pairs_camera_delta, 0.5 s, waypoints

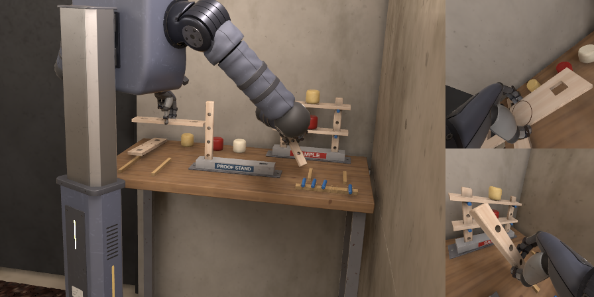R 243 -31 1904, 8 68 73, 90 -37 24, 22, tips 15 28 124, 23 65 125, 5 65 125, -10 42 56, -22 42 51. L -210 -115 2137, -3 97 26, -22 24 -95, 52, tips 15 -13 124, 24 -80 125, 7 -80 125, -10 -43 56, -22 -42 51. Base. Camera 585, 3 -97 -26

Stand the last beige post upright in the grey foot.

R: position x=-73 y=-31 z=-11 rotation rx=+23.5 ry=+16.3 rz=+20.3 grip=-14 thumb thumb_x=+3 thumb_y=+26 thumb_z=-9 index index_x=-2 index_y=-15 index_z=-5 middle middle_x=+0 middle_y=-14 middle_z=-6 ring ring_x=+0 ring_y=+0 ring_z=+0 little little_x=+1 little_y=-1 little_z=+0 | L: position x=+0 y=+0 z=+0 grip=-14 thumb thumb_x=+2 thumb_y=-30 thumb_z=-7 index index_x=-1 index_y=+14 index_z=-2 middle middle_x=+0 middle_y=+15 middle_z=-4 ring ring_x=+0 ring_y=+1 ring_z=+0 little little_x=+1 little_y=+0 little_z=+0 | base forward=+0 left=+0 turn_left=+0.0
